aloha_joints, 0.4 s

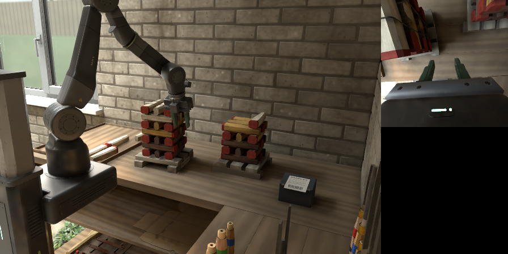R joints 26 28 99 12 39 -37, 460 -234 240, 29 1 -96, 4 -100 1, 47. Torso joints 517. Base. Camera -689 -893 625, 84 45 -29, 48 -88 1
[0.454, 0.483, 1.734, 0.211, 0.677, -0.646, 0.43, 0.517, 0.000, 0.000, 0.000]

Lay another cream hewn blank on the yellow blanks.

[0.245, 0.419, 1.969, 0.154, 0.494, -0.415, 0.43, 0.517, 0.000, 0.000, 0.000]
